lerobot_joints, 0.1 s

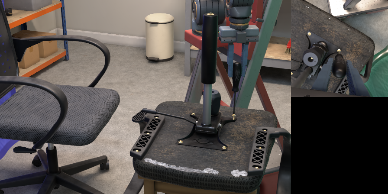R joints -72 14 114 0 51 0, 250 476 814, 0 1 -100, -95 32 0, 33. Torso joints 435. Camera 1140 1846 1443, -34 -85 -41, -93 38 -2
{"j1.pos": -72.1, "j2.pos": 13.8, "j3.pos": 114.2, "j4.pos": 0.3, "j5.pos": 51.2, "j6.pos": 0.3, "grip.pos": 26, "t1.pos": 435.4}

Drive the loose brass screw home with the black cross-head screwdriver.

{"j1.pos": -72.2, "j2.pos": 14.1, "j3.pos": 114.2, "j4.pos": 0.1, "j5.pos": 50.9, "j6.pos": 29.5, "grip.pos": 18, "t1.pos": 435.3}
